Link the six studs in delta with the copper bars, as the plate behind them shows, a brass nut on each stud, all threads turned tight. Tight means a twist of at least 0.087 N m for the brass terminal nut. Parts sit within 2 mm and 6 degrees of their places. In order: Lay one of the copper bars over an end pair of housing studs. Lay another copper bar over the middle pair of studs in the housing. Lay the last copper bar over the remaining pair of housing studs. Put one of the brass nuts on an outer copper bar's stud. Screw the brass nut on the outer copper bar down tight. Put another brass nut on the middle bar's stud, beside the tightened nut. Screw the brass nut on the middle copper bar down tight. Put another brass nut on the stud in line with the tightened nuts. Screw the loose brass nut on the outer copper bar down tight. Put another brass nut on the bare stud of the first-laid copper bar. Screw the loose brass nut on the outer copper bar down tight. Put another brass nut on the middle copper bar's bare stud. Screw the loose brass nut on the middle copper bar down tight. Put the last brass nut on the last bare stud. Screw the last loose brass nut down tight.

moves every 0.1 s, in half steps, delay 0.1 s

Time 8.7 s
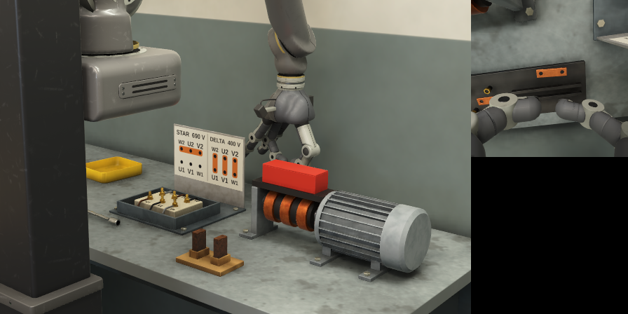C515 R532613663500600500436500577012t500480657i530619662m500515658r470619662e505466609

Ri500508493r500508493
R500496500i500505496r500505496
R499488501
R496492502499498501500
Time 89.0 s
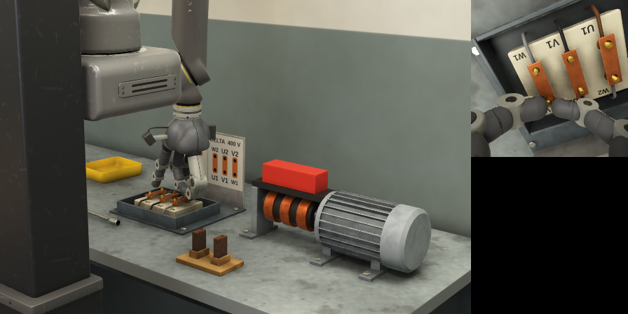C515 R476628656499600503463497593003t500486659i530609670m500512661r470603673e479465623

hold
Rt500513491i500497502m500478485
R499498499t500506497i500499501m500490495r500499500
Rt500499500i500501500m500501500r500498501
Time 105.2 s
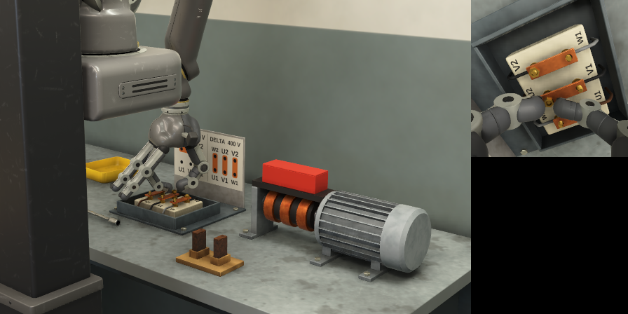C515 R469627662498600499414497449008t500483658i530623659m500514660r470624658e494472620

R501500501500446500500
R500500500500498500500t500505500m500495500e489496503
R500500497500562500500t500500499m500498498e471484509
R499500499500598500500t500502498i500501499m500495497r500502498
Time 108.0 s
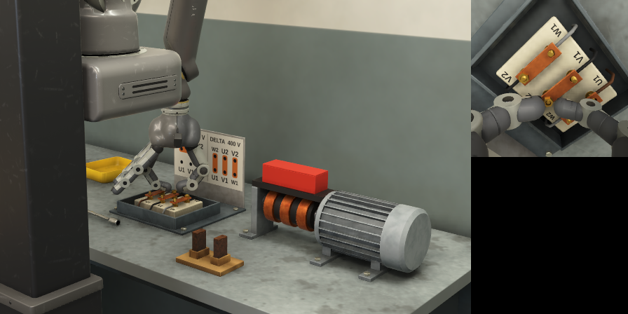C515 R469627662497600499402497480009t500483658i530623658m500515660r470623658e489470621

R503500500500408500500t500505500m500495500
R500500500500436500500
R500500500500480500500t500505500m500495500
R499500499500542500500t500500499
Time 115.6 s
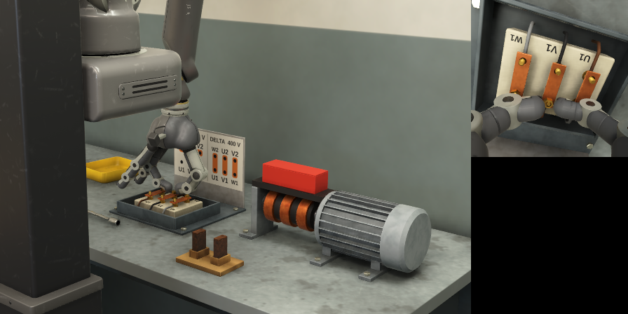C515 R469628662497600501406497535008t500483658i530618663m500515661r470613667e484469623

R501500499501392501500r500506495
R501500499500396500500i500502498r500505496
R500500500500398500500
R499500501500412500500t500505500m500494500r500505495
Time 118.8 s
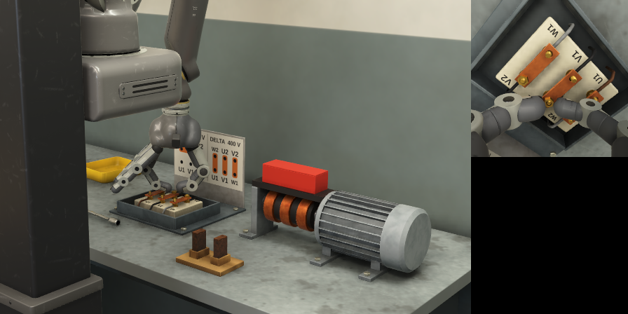C515 R469627662497600499401497485008t500483658i530625657m500515661r470624657e489470621

R500500500500400500500t500503500m500496500
R500500500500424500500t500505500m500494500
R500500500500456500500
R500500500500518500500t500500499m500498499
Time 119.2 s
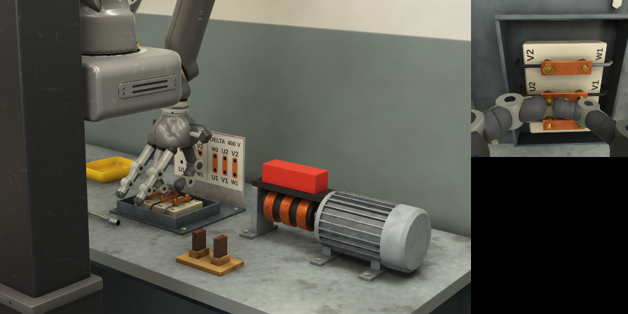C515 R469627662498600498436497423003t500485658i530625657m500512661r470624657e495474620

R499502499500576500500t500501498i500499501m500496497r500499501
R499502499500602500500t500503497i500495504m500493495r500496504
R500500500500606500500t500505497i500491507m500491495r500492507
R500500500500608500500r500492507
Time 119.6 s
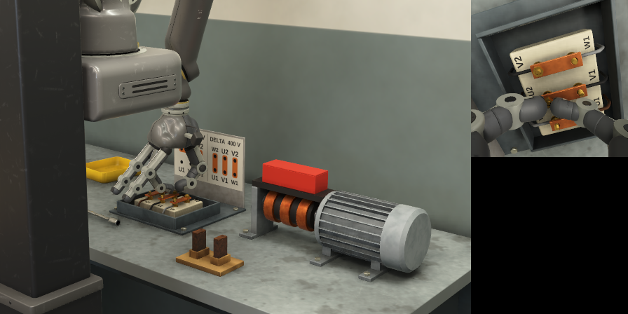C515 R469628662497600499410497456003t500485658i530623658m500511660r470623658e492472621

R500500500500610500500t500506497i500492506r500492506
R500500500500610500500i500492506r500492506
R500500500500608500500i500492505r500493505
R500500500500608500500i500492505r500493505
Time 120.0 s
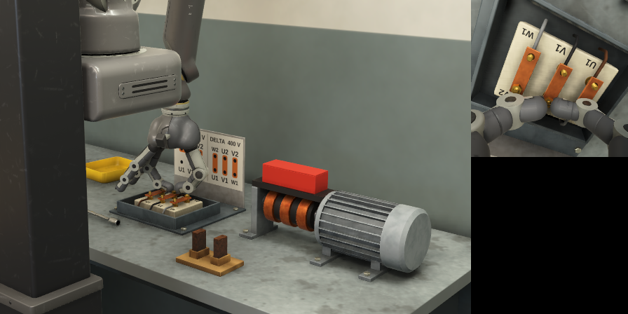C515 R469628662497600501408497539003t500485658i530613666m500511660r470613667e483468623

R500500500500610500500t500505497i500493504m500492495r500496502
R500500500500586500500t500502499i500500501m500496498r500501500
R500500500500552500500t500499500i500505497m500501500r500504497
R500500500500494500500t500498500m500502500
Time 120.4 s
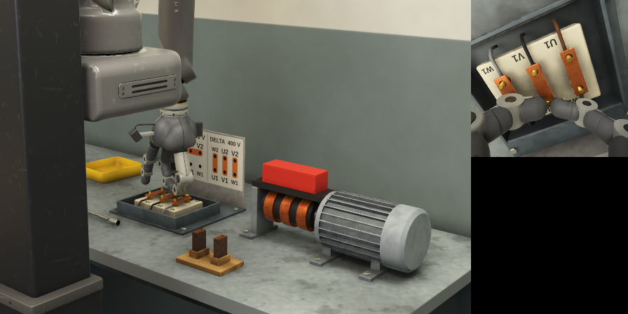C515 R469628663499600503467497594003t500485658i530607671m500511661r470608670e473466625

R500500500500428500500t500497500m500503500
R501500499500394500500i500503498m500504500r500503498e539506492
R501500499500388500500t500499500i500508494m500502500r500508494
R500498500500388500500i500511492r500510492
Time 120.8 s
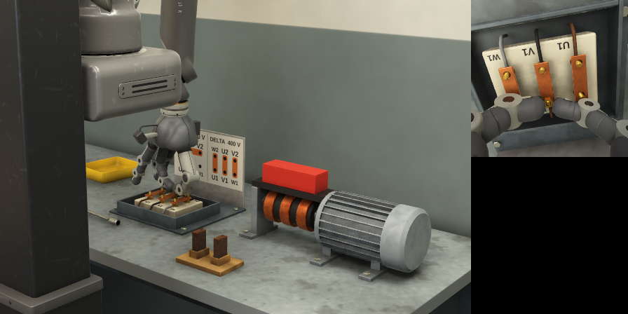C515 R469628662498600502422497563008t500483658i530611667m500514661r470612667e480468624

R500498500500388500500i500510492r500510492
R501500499500392500500i500507494
R501502499500394500500r500504497
R500500500500396500500
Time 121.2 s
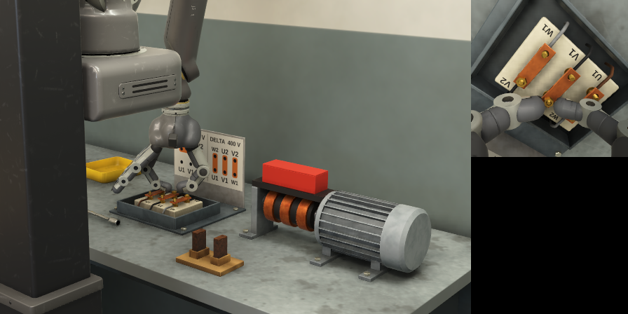C515 R469628662497600500400497492009t500483658i530622659m500515661r470623659e488470622

R500500500500398500500i500501499r500501499
R500500500500412500500t500505500i500501499m500494500
R500500500500438500500
R500500500500486500500t500505500m500494500
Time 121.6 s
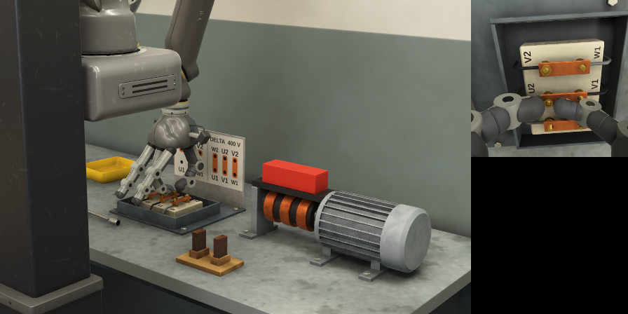C515 R469628662498600498438497422004t500485658i530624657m500512661r470623658e496474620

R499500501500548500500t500500499m500498499
R500502500500590500500t500502498i500498502m500495497r500500499
R500502500500604500500t500504497i500493506m500492495r500497503
R500500500500606500500t500505497i500493506m500490494r500493506
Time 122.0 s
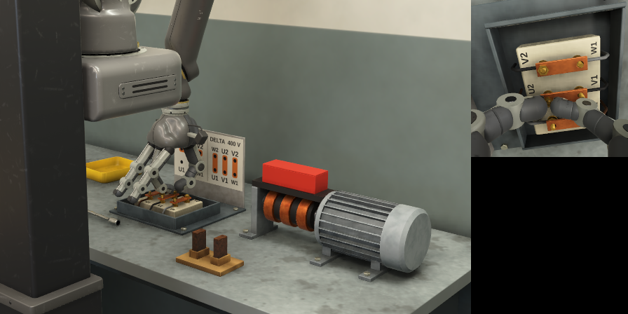C515 R469628662497600498412497453003t500485658i530624658m500511661r470621660e491472621

R500500500500606500500i500492506r500492506
R500500500500606500500t500506497i500492506r500491506
R500500500500608500500i500492506r500493505
R500500500500610500500i500492505r500492505
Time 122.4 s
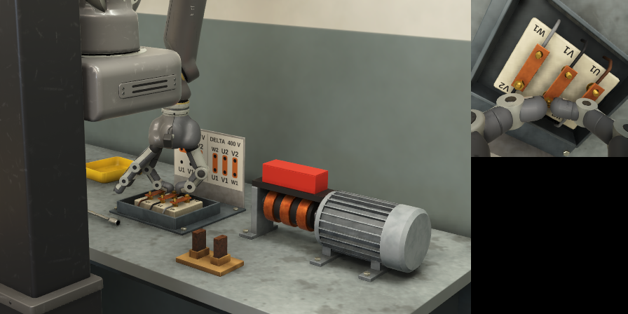C515 R469628662497600501403497524002t500485658i530615665m500511661r470612667e485469623

R500500500500612500500i500492505r500492505
R500500500500606500500t500504498i500495503m500492496r500496502
R500500500500578500500t500501499i500502499m500497499r500503498
R500500500500546500500t500499500i500505497m500501500r500506497
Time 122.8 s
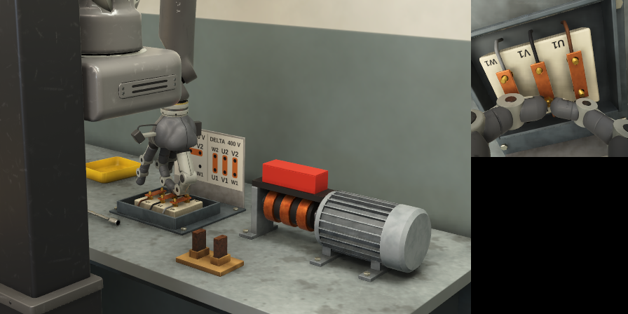C515 R469628663499600503461497592002t500485658i530606671m500511661r470604672e473466625

R500500500500520500500t500498500m500502500
Rt500497500m500504500
R501500499500500500500t500498500i500505497m500504500r500504497
Ri500509493r500506495
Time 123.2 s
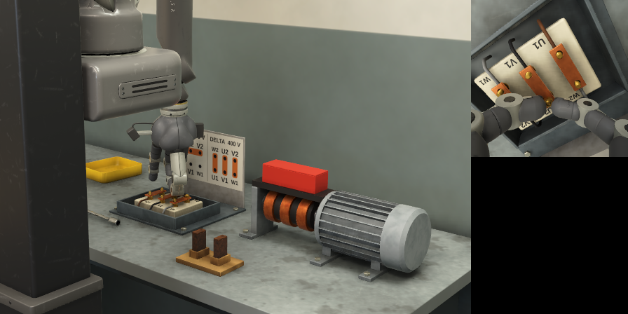C515 R469628663499600503474497597006t500484658i530610668m500513661r470610669e472466626

Ri500510492m500501499r500511491
Ri500508493r500510492
R500500500500474500500i500506495r500508493
R499500499500428500500
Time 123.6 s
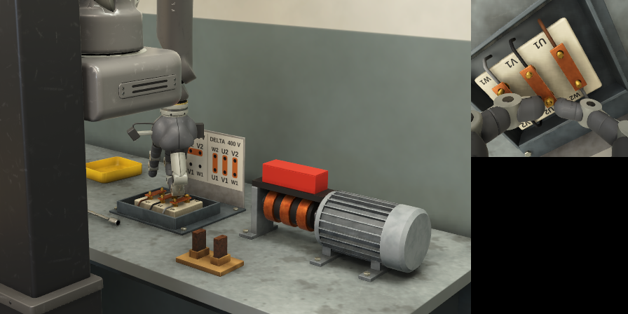C515 R469628663499600503474497597009t500483658i530621660m500515660r470620661e472466626

R500500500500398500500i500502498r500502498
R500500500500390500500i500501499
R500500500500388500500
R500498500500390500500
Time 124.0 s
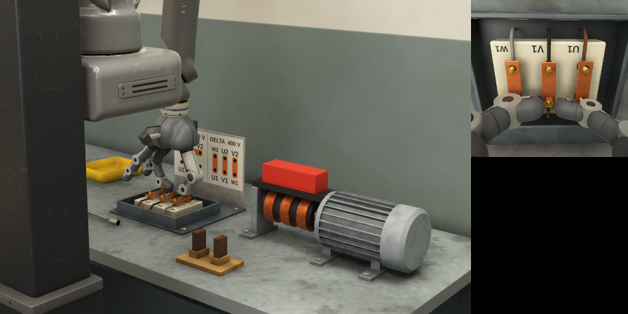C515 R469628662498600502419497558009t500483658i530624657m500515660r470624657e480468624

R500500500500392500500
R501500499500392500500
R501500499500394500500
R500500500500398500500
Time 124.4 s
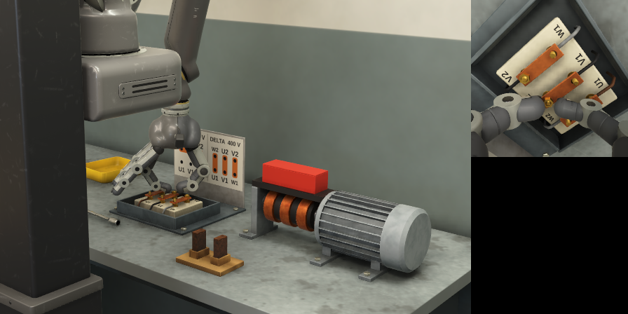C515 R469628662497600499403497476009t500483658i530624657m500515660r470624657e491471621

R500500500500410500500t500505500m500495500
R500500500500434500500
R500500500t500505500m500495500
R499500501500534500500t500500499m500498500
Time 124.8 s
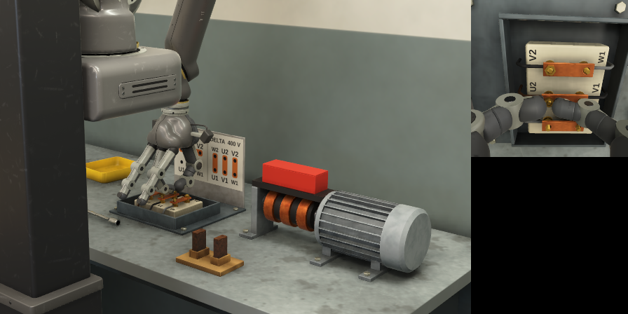C515 R469628662498600498439497421003t500485658i530624657m500512660r470624657e496474619

R499500499500584500500t500501498i500499501m500496498r500499501
R499500499500602500500t500503497i500495505m500493495r500493505
R500500500500606500500t500505496i500493506m500491494r500493506
R500500500500606500500i500493506m500492495r500492506
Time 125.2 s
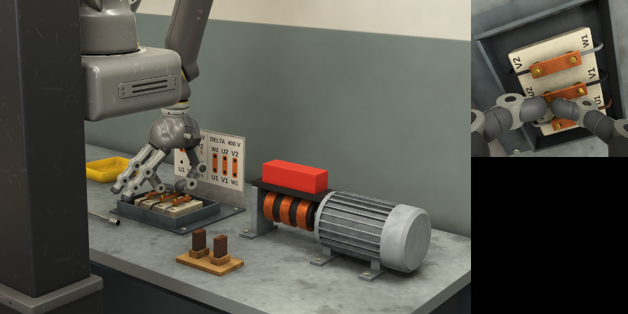C515 R469628662497600499409497459003t500485658i530623658m500511660r470622659e492472621

R500498500500606500500t500506497i500492506m500491495r500492506
R500498500500608500500i500492506r500492506
R500500500500610500500i500492506r500492505
R500500500500610500500i500492505r500492505
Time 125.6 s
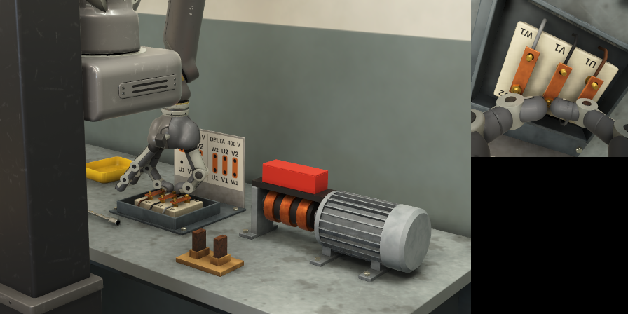C515 R469628662497600501409497541003t500485658i530614666m500511660r470612666e484469623

R500498500500608500500t500505498i500494504m500492496r500494504
R500498500500584500500t500502499i500500499m500497498r500501500
R500500500500548500500t500499500i500505497m500501500r500505497
R500500500500486500500t500498500m500502500
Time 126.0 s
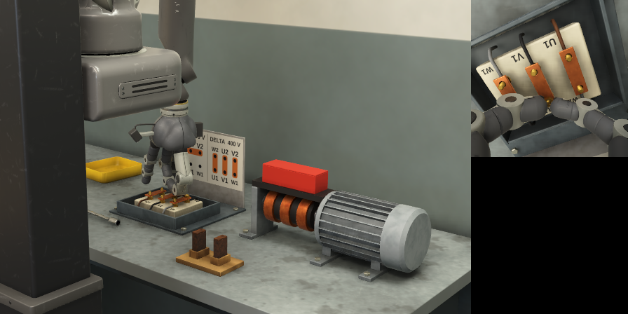C515 R469628663499600503464497593003t500485658i530606671m500511661r470606671e474466625

R500500500500422500500t500497500m500503500
R501500499500394500500
R501500499500388500500i500504497m500502500r500504497
R500500500500388500500i500508494r500509494
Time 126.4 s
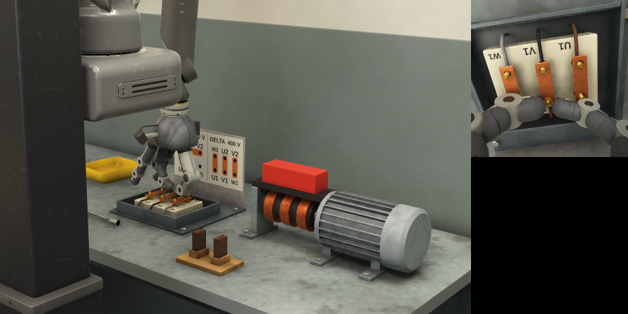C515 R469628662498600502428497570007t500483658i530612667m500514660r470610668e479468624

R500500500500388500500t500500499i500509493r500511492
R500500500500390500500i500508493r500508493
R500500500500394500500i500505495r500505496
R500500500500396500500i500504496r500504496
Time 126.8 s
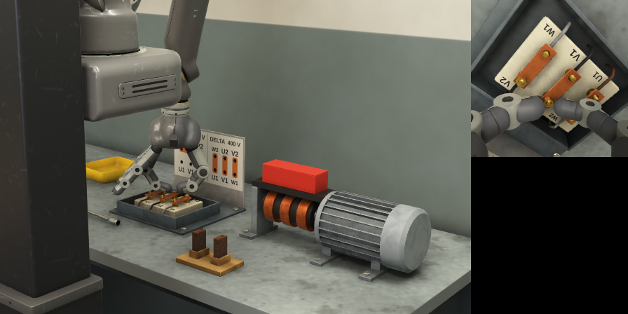C515 R469628662497600499401497490009t500483658i530621661m500515661r470621660e490471621

R501500499500398500500i500503497
R501500499500414500500t500505500i500505495m500494499r500504496
R500500500500442500500e518512495
R497500500500492500500e496498502
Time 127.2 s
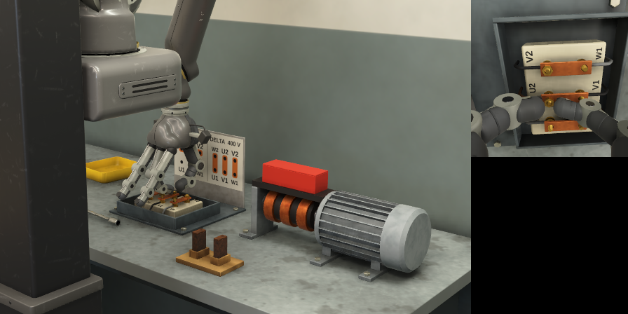C515 R469628662498600498435497424007t500483658i530619662m500513660r470621660e496474619

R500500500500554500500t500499500m500499499e471484509
R500500500500592500500t500501498i500504497m500496497r500503498
R500500500500604500500t500503497i500500499m500493495r500499501
R500498500500606500500t500505496i500495504m500491495r500494505
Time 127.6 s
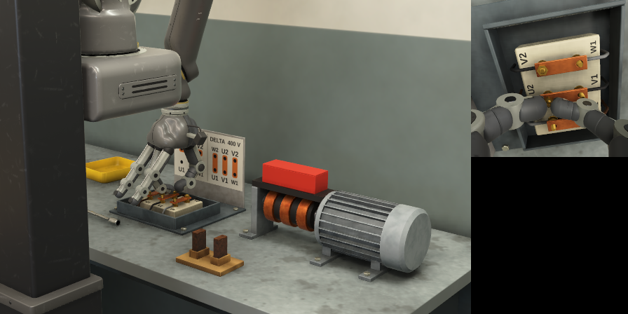C515 R469628662498600498411497455003t500485658i530621661m500511660r470622660e491472621

R500498500500610500500t500505497i500492506r500492506
R500498500500612500500t500506497i500492506r500491507
R501498499500612500500i500492506r500493505
R501498499500612500500i500492505r500493505
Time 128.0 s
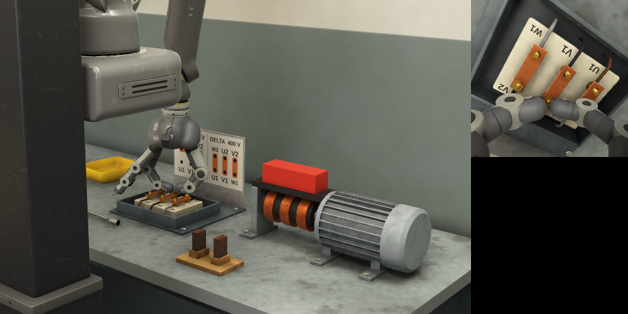C515 R469628663497600501404497528003t500485658i530613666m500511660r470614666e484469623

R500498500500610500500i500492505r500496503
R500498500500600500500t500503498i500497502m500494497r500499501
R500498500500572500500t500501499i500504498m500499499r500502499
R500498500500540500500t500499500i500505497m500501500r500502498
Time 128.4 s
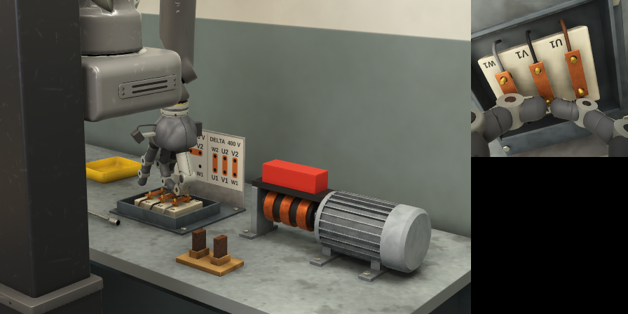C515 R469628663498600503457497590003t500485658i530605672m500511660r470609670e474467625

R500498500500516500500t500497500m500503500
Ri500501499
Rt500499500m500503500r500505496
Ri500514489r500509493
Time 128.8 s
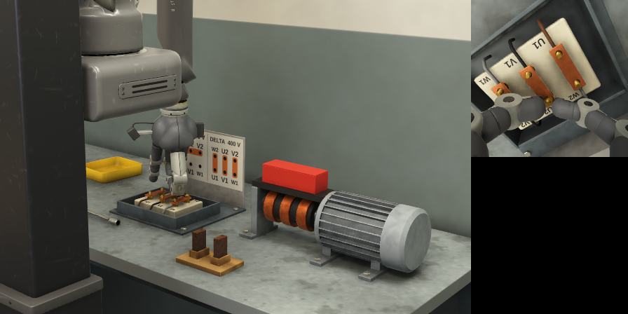C515 R469628663499600503474497597007t500483658i530607671m500513660r470610668e472466626

R500500497500486500500r500511492
R500500497500442500500i500511492r500509493
R501500499500404500500r500506495
R500500500500392500500i500505496
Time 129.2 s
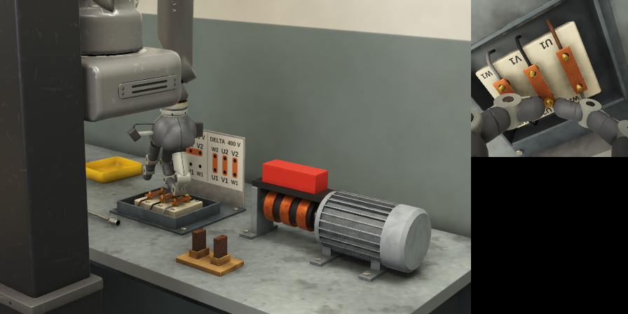C515 R469628662498600502446497584008t500483658i530617664m500515660r470622659e477467624

R500500500500390500500i500506495r500504497
R500500500500390500500i500505495e543512491
R500500500500390500500r500502498
R500502500500392500500i500504497
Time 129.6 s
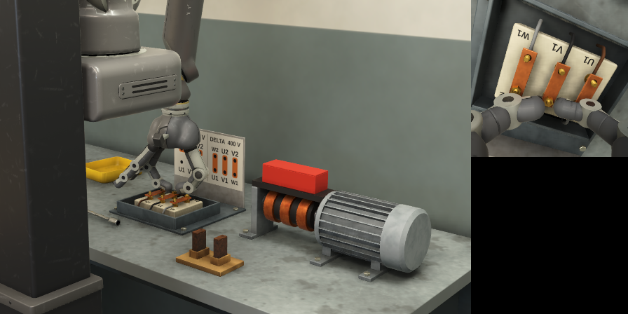C515 R469628662497600500403497525009t500483658i530622659m500515660r470624658e484469623

R500500500500394500500
R500500500500396500500i500504496
R500500500500400500500t500504500i500501499m500496500
R500500500500426500500t500505500m500495500
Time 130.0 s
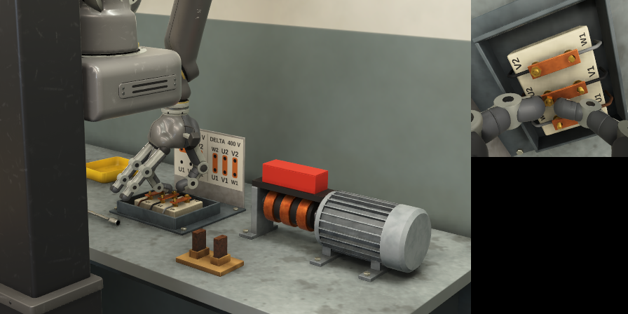C515 R469628662498600498417497445009t500483658i530624657m500515660r470625657e493472621

R500500500500462500500t500505500m500495500
R500500500500524500500t500501500m500498500
R499500499500578500500t500501498i500499501m500496497r500499501
R499500499500600500500t500503497i500493506m500493495r500494505
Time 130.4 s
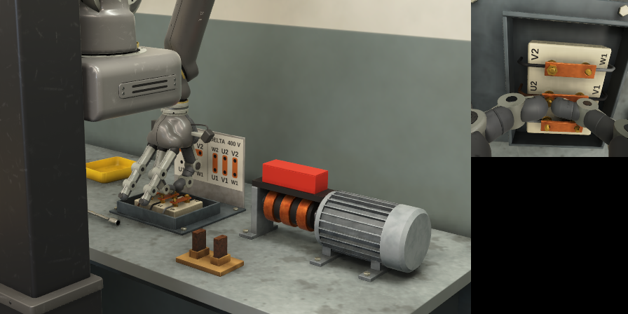C515 R469628662498600498433497426003t500486659i530625657m500512661r470625657e495473620

R500500500501604501500t500505496m500491494r500493506
R500498500501604501500i500492506r500492506
R500498500500606500500t500506497i500492506m500491495r500492506
R500498500500608500500i500492506r500492506
